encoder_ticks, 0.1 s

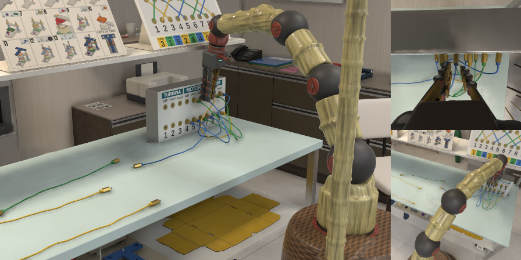R joints 22 31 12 57 4 69 -21, 750 -267 977, 19 -1 -98, -4 -100 0, 23. Torso joints 26. Base. Camera -499 1280 1467, 62 -73 -30, -76 -65 0
2296,2397,2187,2698,2094,2838,1814,23,26,0,0,2048

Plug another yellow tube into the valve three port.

2288,2337,2201,2752,2088,2829,1846,44,26,0,0,2048
